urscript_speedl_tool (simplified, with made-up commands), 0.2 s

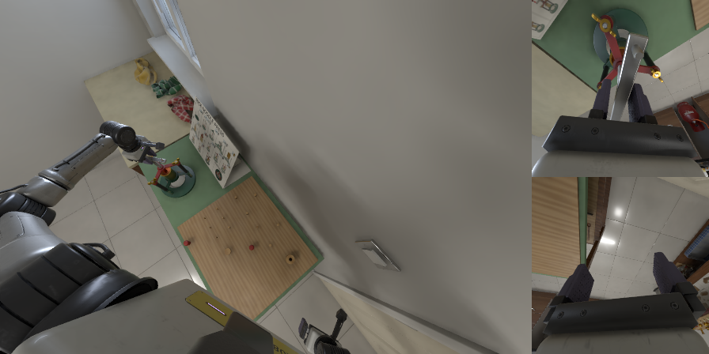R 172 758 -269, 0 100 0, 89 0 -46, 94. L -506 681 365, 0 100 0, -19 0 -98, 30. Base. Head 27 68. Camera 961, 0 93 38, 100 0 0

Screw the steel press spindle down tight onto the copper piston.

right: speedl(in_tool([0.000, 0.000, 0.000, 0.00, 0.00, 0.00]), a=5)
right: rq_move(0)
left: speedl(in_tool([0.001, 0.004, -0.035, 0.00, 0.00, 0.00]), a=5)
left: rq_move(174)
set_base([0.000, 0.000, 0.00])
set_head([0.00, 0.00])
